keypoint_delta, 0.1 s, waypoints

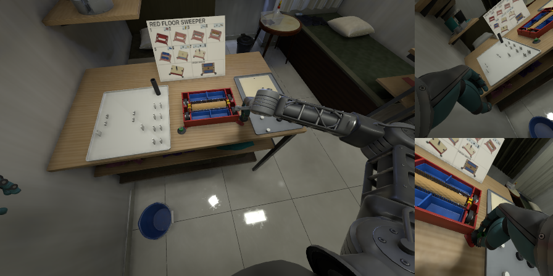R 180 533 416, 0 100 0, 10 0 99, 11, tips 15 33 124, 24 59 125, 6 60 125, -10 43 56. L -491 366 26, -1 100 1, 13 1 -99, 28, tips 15 -25 125, 24 -69 126, 7 -69 126, -10 -40 66. Base. Head -25 61. Camera 1446, 0 88 48, 100 0 0

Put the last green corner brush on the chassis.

R501504499501500511499500489t501509498i499496499m501497499r500500500 L499500501503500494501500502t500501500m500500500r500500500 B500500500 E501500
